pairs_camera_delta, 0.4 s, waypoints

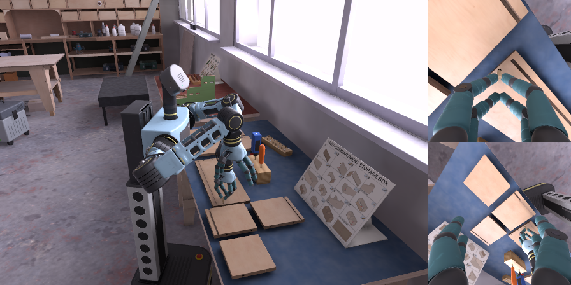R 75 118 1101, 10 88 47, -88 -14 46, 112, tips 19 -66 131, 19 66 131, -19 66 131, -19 -66 131. L 52 238 1431, 0 91 42, -86 -21 46, 3, tips 19 10 131, 19 -10 131, -19 -6 130, -19 6 130. Base. Camera 1735, -1 -90 -43

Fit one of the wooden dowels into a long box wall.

R: position x=+0 y=+0 z=+0 rotation rx=+0.2 ry=+0.1 rz=-0.2 thumb thumb_x=+0 thumb_y=+0 thumb_z=+0 index index_x=+0 index_y=+0 index_z=+0 middle middle_x=+0 middle_y=+0 middle_z=+0 ring ring_x=+0 ring_y=+0 ring_z=+0 | L: position x=+1 y=+6 z=+4 rotation rx=-0.5 ry=-0.5 rz=+1.0 grip=-3 thumb thumb_x=+0 thumb_y=-6 thumb_z=-3 index index_x=+0 index_y=+8 index_z=-3 middle middle_x=+0 middle_y=+6 middle_z=-2 ring ring_x=+0 ring_y=-6 ring_z=-2 | base forward=+0 left=+0 turn_left=+0.0
